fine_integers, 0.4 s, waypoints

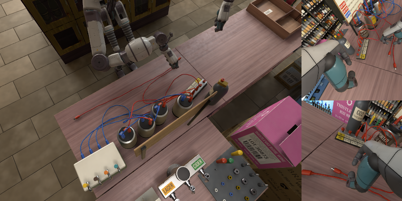R 691 74 74, 0 14 -99, 100 0 0, 11, tips 24 36 134, 26 81 135, 9 54 93. L 738 385 323, 0 0 -100, -75 66 0, 11, tips 24 -36 133, 26 -80 135, 9 -55 93. Base. Camera 1219 -566 1184, -31 27 -91, 58 81 4
69075,7414,7448,-21500,-21504,-1567,1072,2439,3618,13357,2585,8050,13535,869,5410,9326,73789,38480,32263,-12879,28632,-13,1061,2418,-3623,13343,2598,-7984,13504,870,-5465,9293,0,0,0

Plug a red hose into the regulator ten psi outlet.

69327,12125,1000,-21453,-21473,-1666,1339,2440,3422,13358,2585,8242,13535,798,5474,9281,73795,38481,32257,-12880,28632,-21,1051,2440,-3600,13295,2592,-7970,13505,798,-5461,9238,1,-1,1
